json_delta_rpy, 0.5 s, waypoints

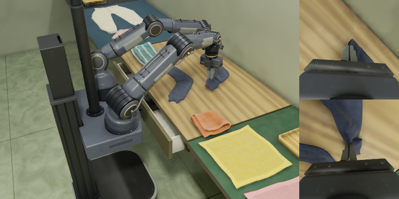R 617 -32 188, 3 -5 -100, 47 -88 6, 2. L 757 215 191, 38 25 -89, 62 -78 5, 2. Base. Camera -194 -1171 1032, 30 75 -59, 92 -39 -4

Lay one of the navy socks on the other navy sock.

{"right": {"position": {"x": -116.9, "y": -59.1, "z": 73.0}, "rotation": {"roll": -8.5, "pitch": -4.5, "yaw": 12.0}, "grip": 0.01}, "left": {"position": {"x": -171.4, "y": -35.8, "z": 71.5}, "rotation": {"roll": -21.7, "pitch": 9.3, "yaw": 7.6}, "grip": 0.00}, "base": {"forward": 0.0, "left": 0.1, "turn_left": 0.0}}
